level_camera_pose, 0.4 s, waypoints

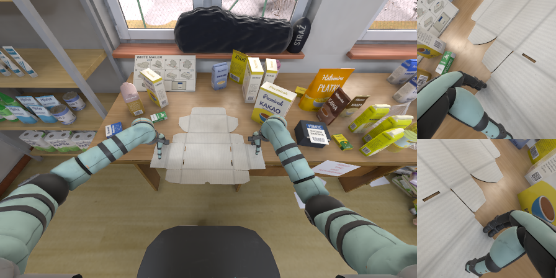R 224 613 415, 0 96 -27, 1 27 96, 55, tips 13 5 105, 18 71 105, 4 73 105. L -217 611 402, 0 97 -26, 0 -26 -97, 81, tips 13 9 104, 18 -88 104, 4 -96 104. Base. Head 0 48. Camera 1397, 0 80 61, 100 0 0
R556653354500596473501527596055t500500500i500500500m500500500 L446653351500597474500474403081t500500500i500500500m500500500 B500500500 E500500

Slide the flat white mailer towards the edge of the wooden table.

R556655356500596471501529596056i500503500m500501500 L446654353500596473500473404081m500510501 B502500500
